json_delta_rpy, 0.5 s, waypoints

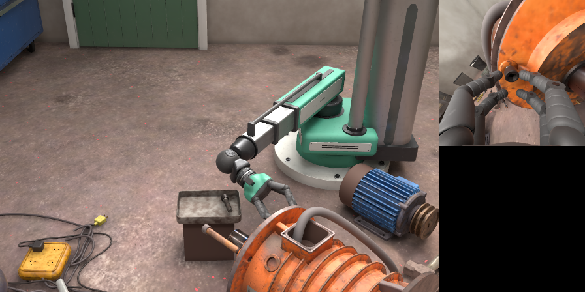R 237 749 279, -70 66 -25, 64 43 -64, 26, tips 19 -23 146, 18 19 145, -18 15 144, -18 -15 145. Camera 349 1907 1184, 6 -86 -51, -100 -6 -1

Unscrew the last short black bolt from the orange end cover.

{"arm": {"position": {"x": -3.4, "y": -2.2, "z": 5.5}, "rotation": {"roll": -17.4, "pitch": 15.1, "yaw": -7.7}, "grip": 0.28, "thumb": {"thumb_x": -0.4, "thumb_y": 0.7, "thumb_z": 1.1}, "index": {"index_x": 0.0, "index_y": 10.6, "index_z": 1.7}, "middle": {"middle_x": 0.0, "middle_y": 7.0, "middle_z": 1.9}, "ring": {"ring_x": 0.0, "ring_y": -7.0, "ring_z": 1.7}}}
